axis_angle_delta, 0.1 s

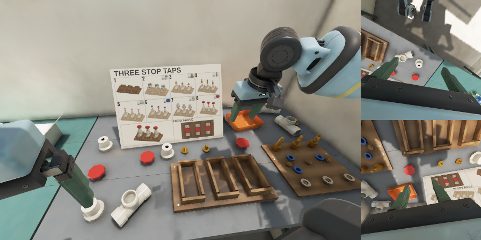R 485 -354 968, 19 -3 -98, 18 98 0, 57. L 348 113 1041, 0 0 -100, 0 100 0, 110. Base. Camera 218 -32 1244, 73 -29 -62, -37 -93 0

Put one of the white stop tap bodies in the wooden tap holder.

right position: 2.2 -4.9 -1.1; rotation: -0.17 -0.75 -0.64 3.9
left position: 0.0 0.0 0.0
base: 0.0 0.0 0.0
